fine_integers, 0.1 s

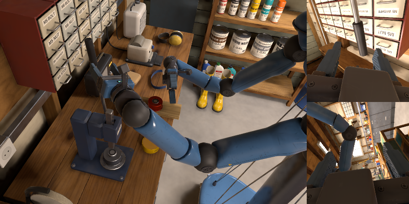R 550 -53 284, -24 97 -2, -8 -4 -100, 94. L 772 198 559, 69 -72 -2, 69 66 29, 64. Camera 502 807 1084, 11 -69 -71, -97 -23 7
55037,-5252,28423,-15899,-1248,2574,9400,77218,19796,55918,8377,13666,-3936,6358

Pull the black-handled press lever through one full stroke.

54492,-5554,29326,-15329,-376,3661,9400,80779,17224,58723,6809,13884,-6489,6358
